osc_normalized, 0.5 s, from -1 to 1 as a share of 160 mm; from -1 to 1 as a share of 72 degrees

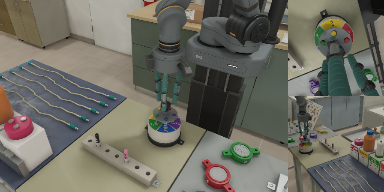R 381 -39 166, 0 0 -100, -94 -34 0, 50. Camera 952 271 657, -66 -47 -59, -57 82 -1

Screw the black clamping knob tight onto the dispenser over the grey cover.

[0.000, 0.003, 0.390, 0.000, 0.000, 0.000, -0.20]
